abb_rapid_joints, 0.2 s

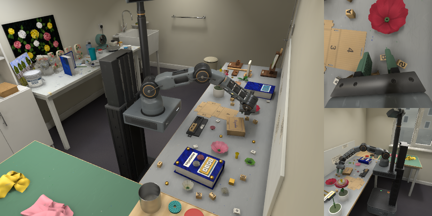R joints -18 67 61 52 56 67, 602 305 874, -9 66 -75, 99 15 1, 36. Torso joints 541. Base. Camera 653 -1017 1677, -39 76 -53, 90 43 -5
MoveAbsJ [-18.0,66.9,61.5,51.7,56.4,67.4], vmax, fine, tool0;
g_MoveTo 36.0;
Set_torso [541.1];
Set_base [0.0,0.0,0.0];

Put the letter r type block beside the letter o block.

MoveAbsJ [-18.7,70.2,57.5,52.3,54.4,69.6], vmax, fine, tool0;
